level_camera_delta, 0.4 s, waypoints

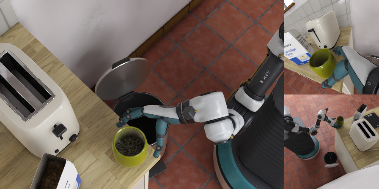R -12 1221 407, -55 56 -62, -75 0 67, 96, tips 15 -19 119, 21 111 121, 4 112 122, -12 113 118, -28 109 99. Camera 2236, 0 91 40, 100 0 0

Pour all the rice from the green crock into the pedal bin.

R481508478500500500500t500502502i500500501m500499500r500499500l500500500
